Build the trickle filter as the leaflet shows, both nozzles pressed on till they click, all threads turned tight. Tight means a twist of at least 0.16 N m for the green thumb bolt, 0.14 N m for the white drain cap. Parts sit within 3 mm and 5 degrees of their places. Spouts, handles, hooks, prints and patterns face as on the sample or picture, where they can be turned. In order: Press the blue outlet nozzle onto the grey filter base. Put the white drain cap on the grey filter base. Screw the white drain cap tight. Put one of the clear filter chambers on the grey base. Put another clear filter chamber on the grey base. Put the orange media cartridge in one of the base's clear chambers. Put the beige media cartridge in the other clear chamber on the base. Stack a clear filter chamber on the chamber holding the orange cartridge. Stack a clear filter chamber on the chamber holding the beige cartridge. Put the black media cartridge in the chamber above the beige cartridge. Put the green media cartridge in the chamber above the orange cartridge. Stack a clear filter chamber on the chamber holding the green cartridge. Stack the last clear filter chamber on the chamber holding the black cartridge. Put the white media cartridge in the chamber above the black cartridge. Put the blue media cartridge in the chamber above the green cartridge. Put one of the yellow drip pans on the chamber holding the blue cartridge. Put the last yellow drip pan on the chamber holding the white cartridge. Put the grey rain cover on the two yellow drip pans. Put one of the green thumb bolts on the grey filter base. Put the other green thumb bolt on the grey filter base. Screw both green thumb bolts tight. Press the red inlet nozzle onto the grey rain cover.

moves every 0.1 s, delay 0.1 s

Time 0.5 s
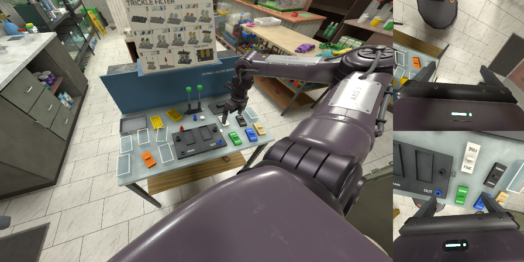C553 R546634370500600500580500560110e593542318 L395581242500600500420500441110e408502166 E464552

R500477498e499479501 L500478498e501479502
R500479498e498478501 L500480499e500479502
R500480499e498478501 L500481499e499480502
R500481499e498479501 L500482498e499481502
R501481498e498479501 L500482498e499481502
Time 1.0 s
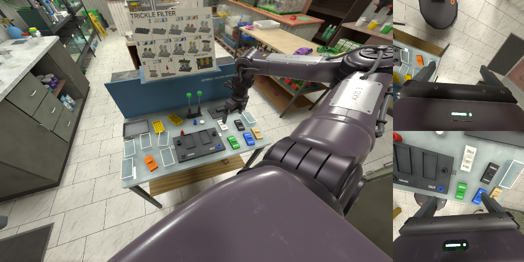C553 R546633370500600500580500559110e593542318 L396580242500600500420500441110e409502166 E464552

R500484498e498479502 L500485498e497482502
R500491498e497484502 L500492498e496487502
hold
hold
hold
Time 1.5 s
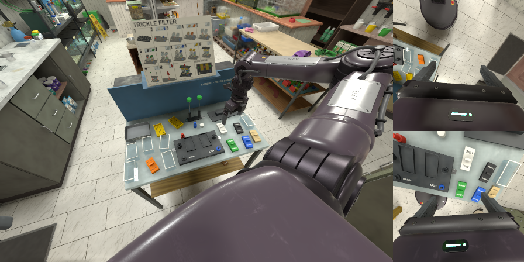C553 R546635370500600500580500559110e593542318 L396582242500600500420500441110e408502166 E464552

hold
hold
L500499498 E512500
E539500
E572500
E599500
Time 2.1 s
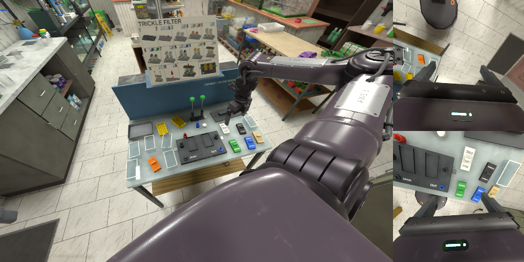C553 R559634365500600500585500552110e601542309 L397582251500600500415500448110e402502175 E469552

E609501
E600501
E573501
hold
hold
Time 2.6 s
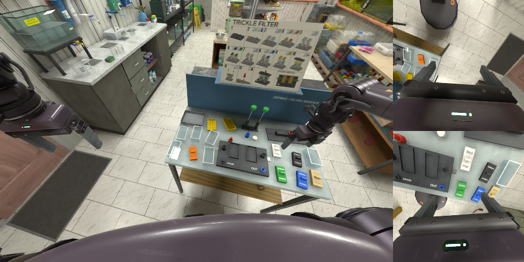C554 R617634319500600500600500504110e627542250 L421581297500600500400500496110e389502228 E498552

hold
hold
hold
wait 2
B502498498
B508491492
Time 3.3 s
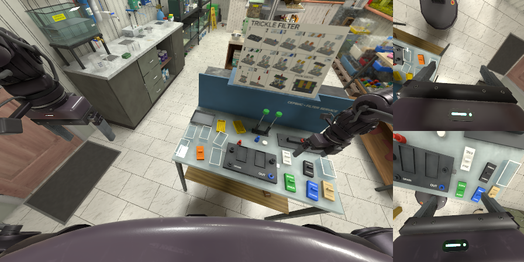C554 R621634315500600500600500500110e628542245 L423581300500600500400500500110e389502232 E500552

B516482483
B524472474
B531464467
B536458462
B538454459
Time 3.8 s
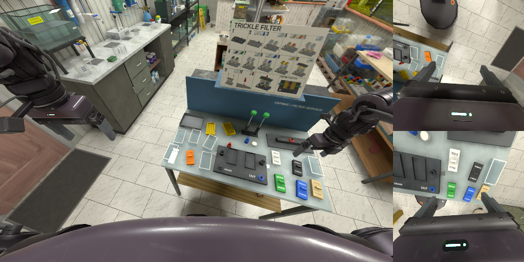C553 R622634315500600500600500501110e632542246 L424582301500600500400500500110e393502237 E500552

B539452457
B539453457
B537456459
B533460463
B528467470
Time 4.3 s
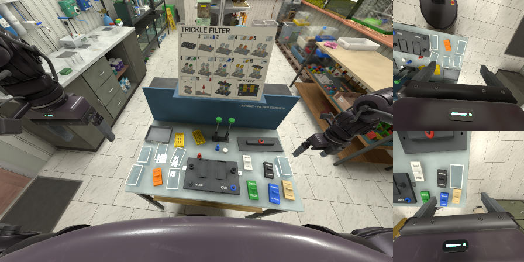C554 R620635314500600500600500500110e629543244 L423581300500600500400500500110e390502234 E500552

B522475477
B514484485
B506493493
hold
hold
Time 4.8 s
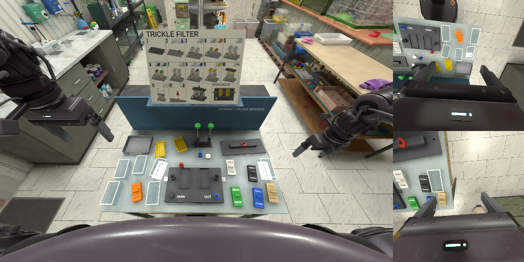C554 R619635314500600500600500501110e626543243 L422581299500600500400500500110e386503230 E500552

hold
hold
hold
hold
hold
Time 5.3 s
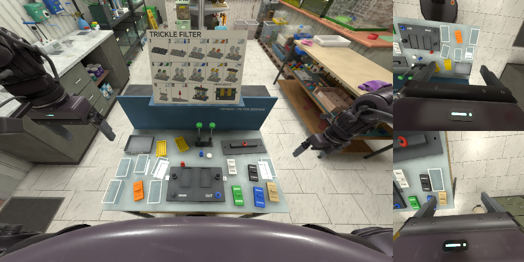C554 R621634315500600500600500500110e627542245 L423582300500600500400500500110e389502232 E500552

hold
hold
hold
hold
L498500500500499500500
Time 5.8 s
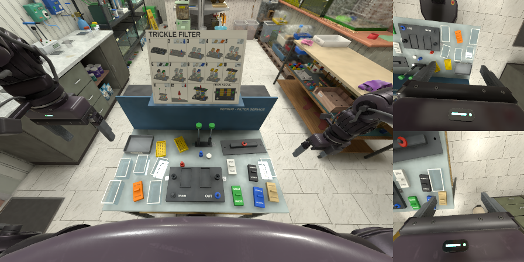C554 R621634315500600500600500500110e628542245 L423581300500600500400500500110e389502232 E500552

L496499499501498499500
L493499498502497498500
L490500498502496497500e495505492
L488500498502496497500e495506491
L488500498503495496500e493509490
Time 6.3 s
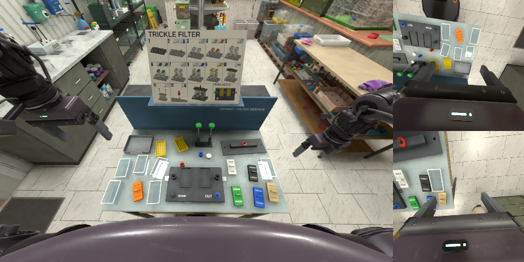C554 R620634315500600500600500500110e628542245 L420581300503600503400503494110e386505228 E500552

L488501498503494496500e491511489
L487503498503494495500e490514489
L487505498503494494500e490517488
L488506498503494493500
L490507498503494493500
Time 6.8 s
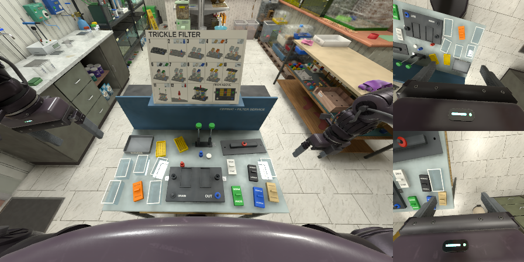C554 R621634315500600500600500500110e628542245 L414583300513599509402514484110e380514220 E500552

L492509498503495493500
L495511498502496492500e487526493
L498513499502496491500e487529496
L502515500501497491500e487530499
L506516502501499491500e488531503
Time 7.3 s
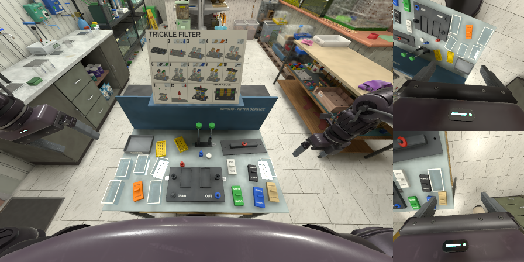C554 R621634315500600500600500500110e628542245 L411589300527595515408530476110e373529216 E500552

L510516503501501492500e489531507
L514516503501502493500e490530510
L517516504500503493500e490531514
L520516504500505494500e493528519
L522515505500506495500e494525521
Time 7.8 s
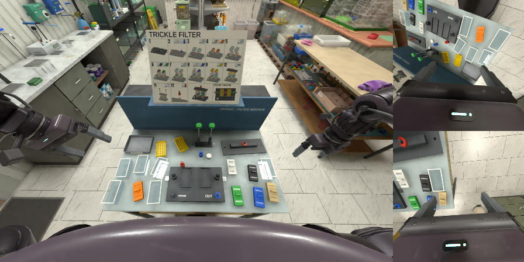C554 R621634315500600500600500500110e628542245 L419599302542590515413544480110e368546222 E500552

L523513505500507497500e496521525
L524512504500508498500e497517527
L523512503500509500500e499513529
L521510503500510502500e500508530
L519510502500510503500e502504530
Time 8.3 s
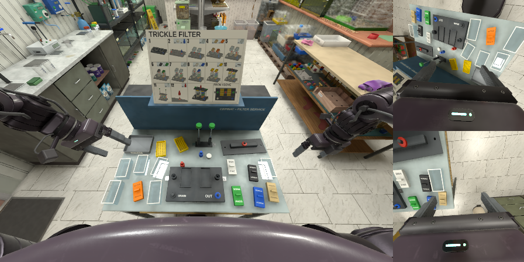C554 R621634315500600500600500500110e628542245 L432606305546588507412547493110e367554236 E500552

Re498496503 L516509502500509504500e503499529
L513508501500509506500e505496528
L508506501500509508500e505491527
L505507501500508508500e506489525
L501505501501507509500e506487521
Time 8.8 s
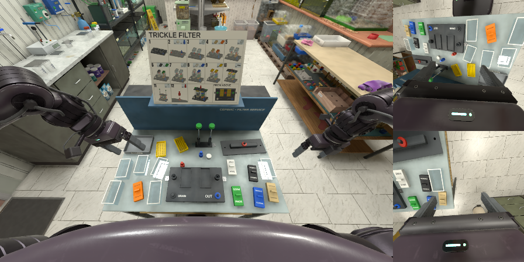C554 R621635315500600500600500500110e628542245 L439611307537593499407537509110e369551250 E500552

L497505501501506510500e506485519
L494504501501506510500e506485517
L492503502501505510500e507482515
L490501502501504509500e507483512
L489500502502503509500e506485509
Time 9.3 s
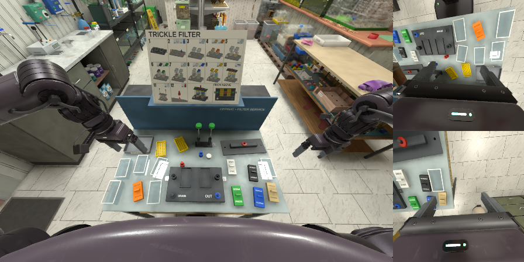C554 R621634315500600500600500500110e628542245 L436613309519598498404519520110e373542258 E500552

L488500502502503508500e506485507
L488499501501502508500e506485507
L489498501501501507500e506486506
L490498501501501506500e505490505
L492498501501501504500e505492504
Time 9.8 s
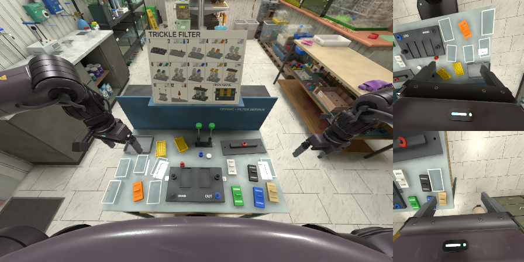C554 R620634315500600500600500500110e628543245 L431613310504600500403504524110e375535260 E500552

L494499500500501503500e503493503
L496499499e503495503
hold
hold
hold
